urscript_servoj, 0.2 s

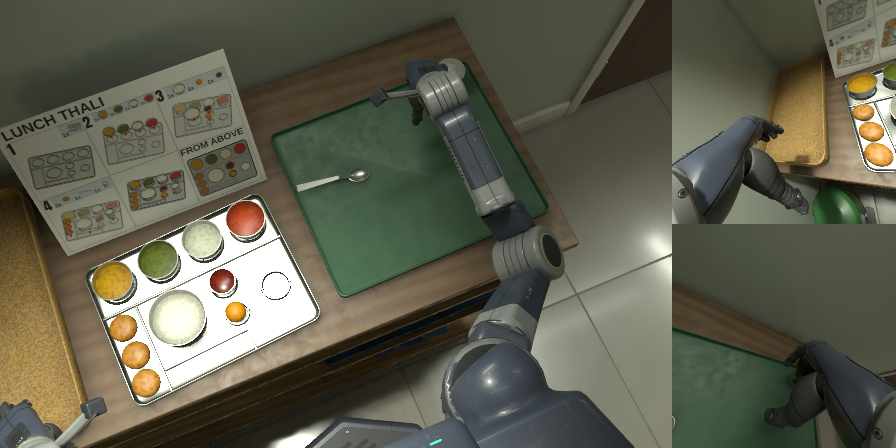R joints 62 62 -52 66 34 -73 22, 569 -549 125, 0 0 -100, 82 -57 -1, 48, tips 15 4 124, 15 89 126, 6 44 74, -10 40 66, -21 39 60. L joints 65 60 -60 115 42 -100 38, 469 308 200, 0 0 -100, -97 -24 0, 96, tips 15 12 123, 21 -106 124, 4 -106 125, -13 -107 122, -28 -104 102. Torso joints 600. Base. Camera 121 19 1369, 26 -22 -94, -64 -77 0
servoj([1.0840, 1.0903, -0.9145, 1.1445, 0.5929, -1.2786, 0.3822]) # right
rq_move(129) # right
set_thumb([0.015, 0.004, 0.124]) # right
set_index([0.015, 0.089, 0.126]) # right
set_middle([0.006, 0.044, 0.074]) # right
set_ring([-0.010, 0.040, 0.066]) # right
set_little([-0.021, 0.039, 0.060]) # right
servoj([1.1314, 1.0426, -1.0463, 2.0128, 0.7407, -1.7403, 0.6560]) # left
rq_move(0) # left
set_thumb([0.015, 0.012, 0.123]) # left
set_index([0.021, -0.106, 0.124]) # left
set_middle([0.004, -0.106, 0.125]) # left
set_ring([-0.013, -0.107, 0.122]) # left
set_little([-0.028, -0.104, 0.102]) # left
set_torso([0.600])
set_base([0.000, 0.000, 0.0000])

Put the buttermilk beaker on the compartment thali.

servoj([1.0417, 1.1643, -0.8653, 0.9343, 0.5890, -1.2036, 0.3522]) # right
rq_move(130) # right
set_index([0.015, 0.090, 0.126]) # right
